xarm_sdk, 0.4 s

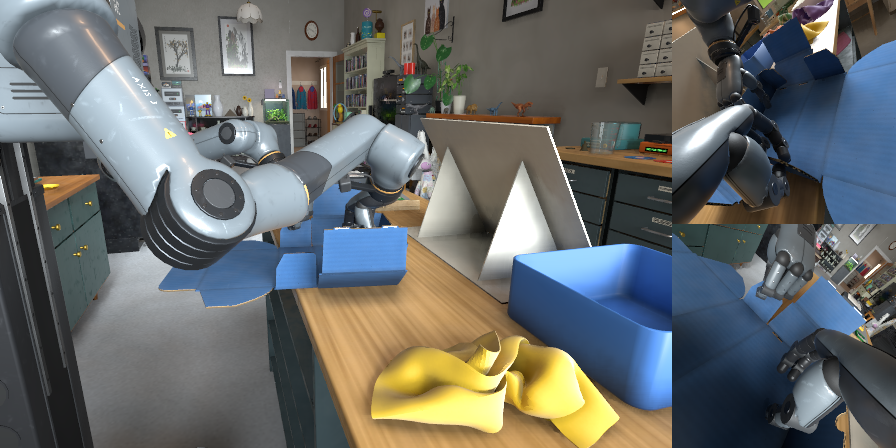R 499 -22 830, 0 4 -100, -6 100 4, 41, tips 16 18 124, 26 76 124, 6 75 125, -15 76 121. L 388 95 841, 5 -8 -100, -58 81 -9, 0, tips 12 -37 107, 24 -49 108, 6 -45 63, -14 -43 57. Base. Camera 250 -754 1096, 25 93 -27, 96 -27 -1
right.set_servo_cartesian([498.6, -22.2, 829.9, 177.8, 0.2, -176.7])
right.set_gripper_position(367)
right.move_thumb(16.3, 17.6, 123.6)
right.move_index(26.2, 75.7, 124.5)
right.move_middle(5.6, 75.5, 124.6)
right.move_ring(-15.2, 75.7, 121.1)
left.set_servo_cartesian([387.7, 95.3, 841.2, -174.8, -0.3, -144.7])
left.set_gripper_position(0)
left.move_thumb(12.0, -37.1, 107.4)
left.move_index(24.1, -48.9, 108.0)
left.move_middle(5.6, -45.0, 63.0)
left.move_ring(-13.5, -42.7, 56.5)
base.move(0.0, 0.0, 0.0)

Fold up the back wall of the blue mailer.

right.set_servo_cartesian([485.4, -35.4, 826.3, 177.8, 0.3, -183.3])
right.set_gripper_position(364)
right.move_thumb(16.5, 17.6, 123.6)
right.move_index(26.5, 75.8, 124.5)
right.move_middle(5.6, 75.5, 124.7)
right.move_ring(-15.4, 75.8, 121.4)
left.set_servo_cartesian([387.9, 96.0, 840.7, -174.8, -0.2, -151.8])
left.set_gripper_position(28)
left.move_thumb(13.8, -29.4, 107.4)
left.move_index(25.2, -59.0, 108.2)
left.move_middle(5.6, -45.1, 64.9)
left.move_ring(-13.6, -41.7, 58.5)
